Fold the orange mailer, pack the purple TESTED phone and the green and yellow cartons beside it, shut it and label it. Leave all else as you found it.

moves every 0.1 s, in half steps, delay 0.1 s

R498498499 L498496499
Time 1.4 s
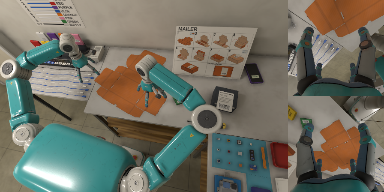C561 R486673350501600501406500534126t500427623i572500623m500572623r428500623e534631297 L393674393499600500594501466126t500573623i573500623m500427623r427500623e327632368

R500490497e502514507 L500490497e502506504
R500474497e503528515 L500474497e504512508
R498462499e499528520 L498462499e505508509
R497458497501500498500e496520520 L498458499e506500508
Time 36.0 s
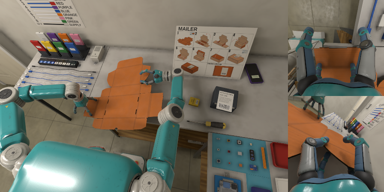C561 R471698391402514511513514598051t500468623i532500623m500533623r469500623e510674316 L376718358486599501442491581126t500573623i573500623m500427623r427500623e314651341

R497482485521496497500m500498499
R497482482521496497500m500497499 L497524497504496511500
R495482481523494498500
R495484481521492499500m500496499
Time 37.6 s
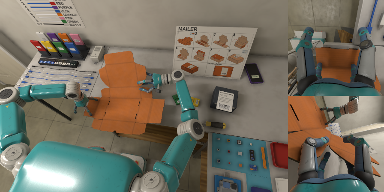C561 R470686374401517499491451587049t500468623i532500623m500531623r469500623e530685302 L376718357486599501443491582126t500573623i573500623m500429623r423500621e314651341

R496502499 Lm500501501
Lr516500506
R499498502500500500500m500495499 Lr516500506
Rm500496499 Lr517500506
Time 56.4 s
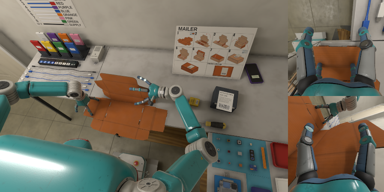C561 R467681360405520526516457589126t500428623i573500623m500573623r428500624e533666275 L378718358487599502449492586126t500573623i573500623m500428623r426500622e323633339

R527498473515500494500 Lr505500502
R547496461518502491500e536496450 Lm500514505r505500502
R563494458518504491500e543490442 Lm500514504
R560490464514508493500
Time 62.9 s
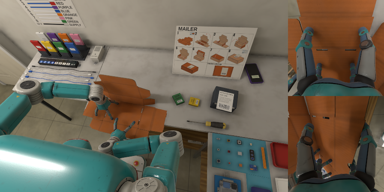C561 R444714318518570569419550470126t500428623i576500622m500573623r428500624e507673287 L412719351492600502450494586126t500573623i573500623m500427623r427500623e350639342

R506464515492500501500
R506464521489500501500i495500502
R508466525485500503500 Lm500506502
R508470528483500504500i493500503
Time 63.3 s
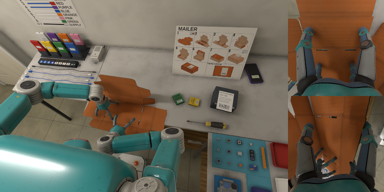C561 R445708321516576563418546466126t500428623i576500621m500573623r428500624e508670289 L412719351492600502450494586126t500573623i573500623m500426623r427500623e350639342

R507474532481500505500i493500503
R509480536478498505500i493500504
R509484536478498505500i492500504
R510488535478500505500
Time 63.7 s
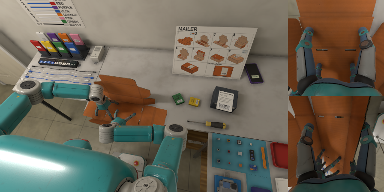C561 R446704327513585551416537459126t500428623i576500622m500573623r428500624e511667292 L412719351492600502449494586126t500573623i573500623m500426623r427500623e350639342

R511494537476500507500i491500503 Lm500507503
R511498537478500508500i491500503
R507502532481500505500m500499500
R507504526482500503500
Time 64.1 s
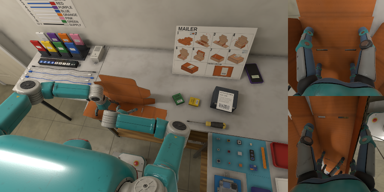C561 R448704333509593536415526454126t500428623i573500623m500574623r428500624e512664294 L412719351492600502449494586126t500573623i573500623m500426623r427500623e350639342

R506508518483500504500i493500502
R504510511482500506500 Lm500508503
R502516504479500506500
R500520503476500507500m500498500
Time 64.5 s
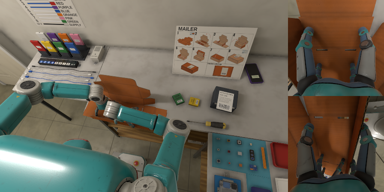C561 R448706334506597521414516451126t500428623i571500623m500573623r428500624e511664295 L412719351492600502449494586126t500573623i573500623m500427623r427500623e350639342

R502520501478500508500m500499500
R501518498479500506500
R501518498479500506500i496500502m500501500
R501520498479500506500
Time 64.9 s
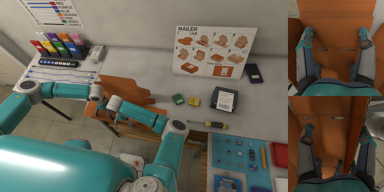C561 R447710333501600505414504450126t500428624i570500624m500572623r428500624e510664295 L412719351492600502449494586126t500573623i573500623m500427623r427500623e350640342

R501524496476500507500i497500501 Lm500509503r500500499
R501526496474500507500i497500501 Lr500500499
R500524500479500506500i498500501 Lr501500500
R503522505i499500501 Lm500509504
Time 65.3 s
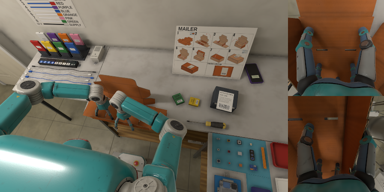C561 R447715331497599488414491450126t500428624i571500623m500573623r428500624e507665295 L412719351492600502449494586126t500573623i573500623m500426622r427500622e350640342

R505524504497498503500 Lr501500501
R504528501499498502500 Lm500510504
R503522500 Lr501500501
R504520501i496500502
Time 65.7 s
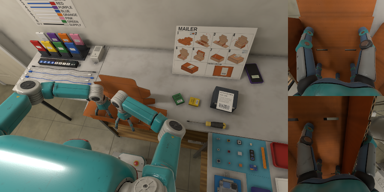C561 R447717332497599488414491450126t500427623i573500623m500573623r428500623e507665295 L412719351491600502449494586126t500573623i573500623m500427623r427500623e350640342

Lr501500501
L497528495504502511500
R504520501r499500499
R504522498
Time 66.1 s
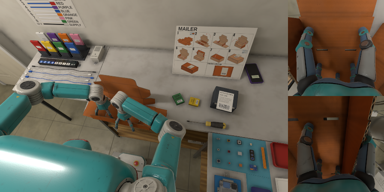C561 R447717332497599489414492450126t500427623i573500623m500573623r428500623e507666295 L412719351492600502449494586126t500573623i573500623m500427623r427500623e350640342

R504526493 Lm500510504
R504528493t500501500 Lr502500501
hold
R507526495t500503501i498500501r502500501
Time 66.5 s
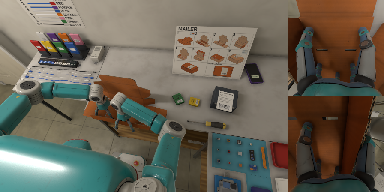C561 R446718331498600491414493450126t500425622i571500624m500573623r425500622e507666294 L412719351492600502449494586126t500573623i573500623m500427623r427500623e350640342

Rt500504501
Rt500505502r503500502 Lm500511503
Ri499500501
Rt500506502r504500502 L497524495
R507528495t500507503r504500502 L497510495
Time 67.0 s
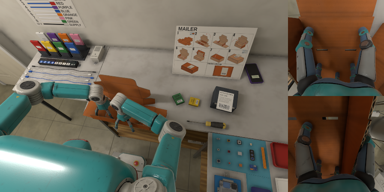C561 R446718331498600491414494449126t500425622i573500624m500573623r425500622e507666294 L412719351492600502449494586126t500573623i573500623m500427623r427500623e350640342

R507530495r505500502 L497490497m500511504
Ri498500500 L497464503
Rt500508503 L499440507503502505500m500505502
Rt500509504i498500500r506500503 L488430508498500493500m500494498r499500500
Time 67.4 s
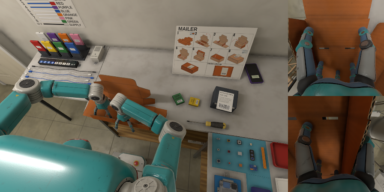C561 R446718331498600492414494449126t500425622i572500624m500573623r425500622e507666294 L412712351488599503450491586123t500573623i573500623m500437626r428500624e350635343

L471432510496502483500m500491497
R507530495t500510504 L444448518496508483500
Rt500510504r507500503 L423468527496512489500
Rt500511504i501500500 L412488534497516495500
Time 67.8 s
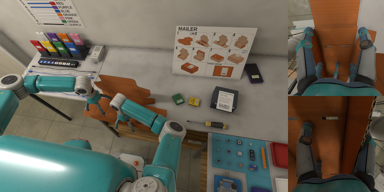C561 R446718331498600492414494449126t500425622i571500624m500573623r425500623e507666294 L401701354499600501454499589126t500573623i573500623m500428624r427500624e332629343

L411502538498520499500
Rt500512505r508500503 L418510546500524500500
Rt500512504 L427516554500528500500
Rt500513504 L445520561500532500500
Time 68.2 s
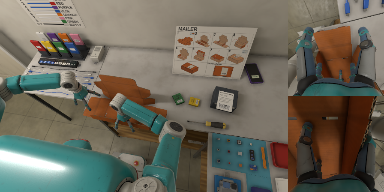C561 R446718331498600492414495449126t500425623i573500623m500573623r426500623e507666294 L382702363500600500470500595126t500573623i573500623m500428623r427500624e319626338

Rt500513504r509500502 L464524566500534500500
Rt500514504 L481526567500536500500
Rr510500503 L491526568500536500500e528508510
Rt500515505 L498526568501536498500
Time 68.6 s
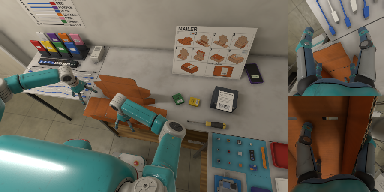C561 R446718331499600492414495449126t500425622i573500623m500573623r425500622e507666294 L377708377501600500496500600126t500573623i573500623m500428623r427500624e321628339

Ri498500500 L504526571501536498500
Rt500516505r511500504 L516528572500534500500
L531526569500530500500
Rt500517505m500500501r512500505 L548518552501520498500
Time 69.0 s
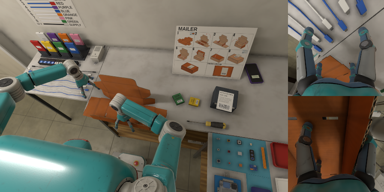C561 R446718331499600492414495449126t500425622i572500623m500573623r425500622e507667294 L380714392502600499521501598126t500573623i573500623m500428623r427500624e335633342

Ri500500501 L557512529
Rr513500505 L551508498
Rt500518505m500498501r513500505 L539510472
L525506461
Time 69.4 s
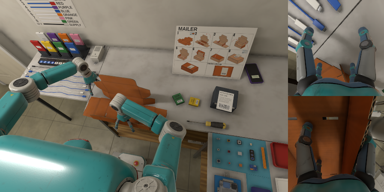C561 R446718331498600493414495449126t500425622i573500623m500574623r426500622e507667294 L390716393502600499525500597126t500573623i573500623m500428623r427500624e345636343

Rt500519505r514500505 L512500458
Rm500498500 L486494457e454486499
Rt500519506m500498500 L463490457e440480497
Rt500520506i499500500r514500505 L464490449
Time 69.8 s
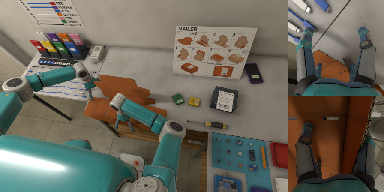C561 R447718331498600492414495449126t500426622i573500623m500572624r426500623e507666294 L388715383502600500525500597126t500573623i573500623m500428623r427500624e335633342

Rr515500505 L480494439
L500496438
Rt500521506 L514496439r501500499
Rr516500505 L521498450499492502500
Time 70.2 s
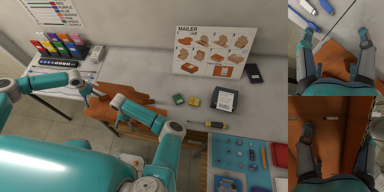C561 R447718331498600493414495449126t500426623i572500623m500572623r426500623e507666294 L387714369502600500524499597126t500573623i573500623m500428623r428500624e326632340

L525500461499484502500
Rt500521505m500501500 L525502466497480500500
Rt500522505 L527502468498478499500r496500499
Rr517500505 L530500473500478500500r496500499
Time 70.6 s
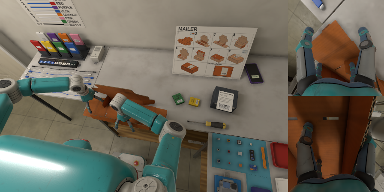C561 R447718331499600493414495449126t500426623i572500623m500573623r426500623e507666294 L392714361502600500510500600126t500573623i573500623m500428623r430500623e328633340

L532500480500478500500r496500499
Rt500522505 L534500484500478500500r496500499
Rr517500505 L536500485498476499500
L540502489497476500500r497500499
